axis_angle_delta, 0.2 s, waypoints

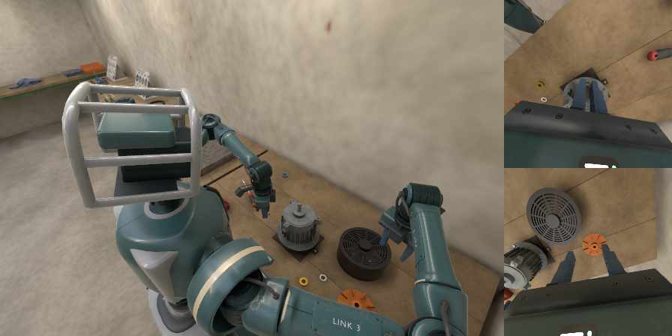R 476 -361 253, 0 1 -100, -16 -99 -1, 50. L 340 40 184, 0 -1 -100, 71 70 -1, 9. Base. Camera -29 -423 869, 46 64 -61, 76 -64 -10

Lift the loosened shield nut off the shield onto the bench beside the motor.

right position: 0.0 0.0 0.0
left position: -1.4 3.4 -4.5; rotation: 0.01 -0.01 -1.00 52.6; gripper: 0.1
base: 0.0 0.0 0.0
